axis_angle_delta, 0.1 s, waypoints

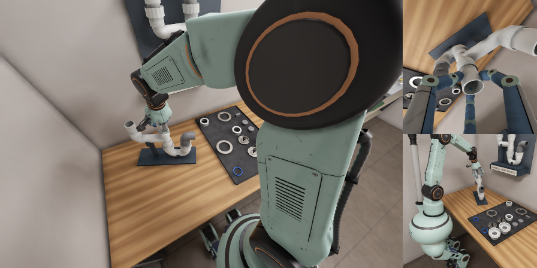R 480 132 268, 27 1 -96, 96 5 27, 33, tips 0 -21 145, 22 14 145, -22 13 146. Base. Camera 41 174 708, 56 -30 -77, -47 -88 0

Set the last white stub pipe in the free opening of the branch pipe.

position: 0.0 0.0 -0.1; rotation: -0.19 0.98 -0.03 0.1; gripper: 1.8; thumb: 0.0 0.8 -0.3; index: -1.2 -0.6 -0.4; middle: 1.3 -0.6 -0.5
base: -0.1 0.0 0.0
